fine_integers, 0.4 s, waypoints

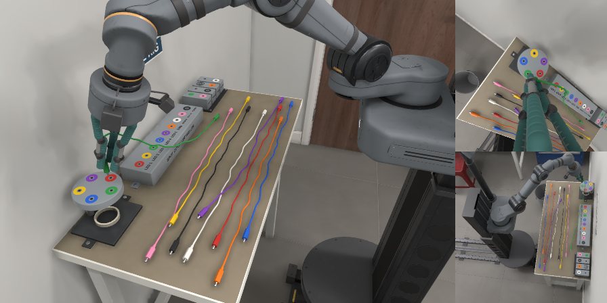R 646 408 199, 35 5 -93, 93 -15 34, 15. Base. Camera 234 837 632, 26 -75 -61, -95 -32 -1
64565,40842,19948,21941,19120,4471,1479,0,0,0

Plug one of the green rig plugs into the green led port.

64717,40719,16800,19506,19614,4610,610,13,3,-1
